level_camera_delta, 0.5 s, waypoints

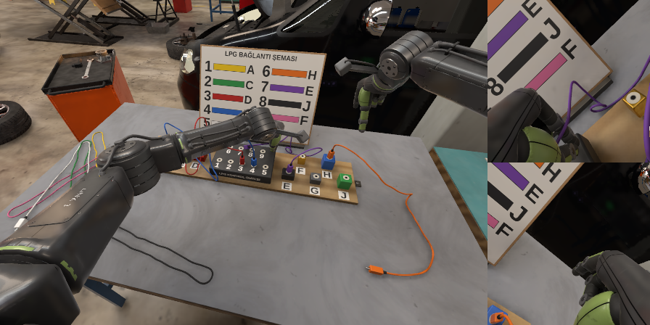R 321 349 527, 8 100 -1, 21 0 98, 72, tips 15 -12 123, 15 105 123, 6 44 74, -10 40 66, -21 39 60. L 100 491 551, 4 99 13, -37 14 -92, 0, tips 12 -42 123, 17 -49 125, 7 -45 63, -10 -43 56, -22 -42 51. Base. Head 12 45. Camera 1377, 0 71 70, 100 0 0

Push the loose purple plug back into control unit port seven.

R500500500500500500501t500500500i500500500m500500500r500500500l501500500 L506503498500500500524t503523502i498475501m500500509r500503510l501502507 B500500500 E500500
